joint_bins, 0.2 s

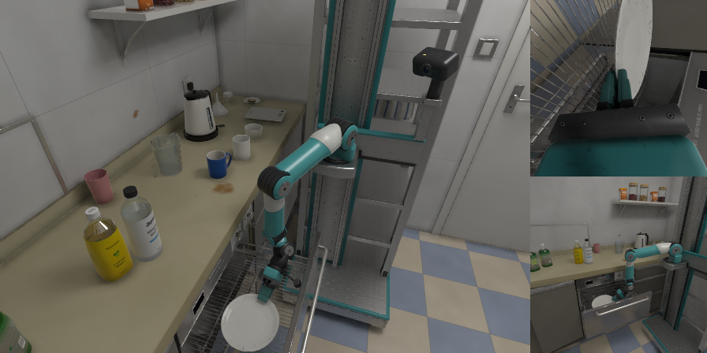R joints 29 95 95 -36 -63 -132, 701 -251 592, 84 -16 -52, 51 -9 86, 4. Torso joints 653. Camera 1341 -26 1590, -78 -26 -57, -32 95 0

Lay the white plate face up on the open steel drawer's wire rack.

125 147 103 140 132 141 1 128
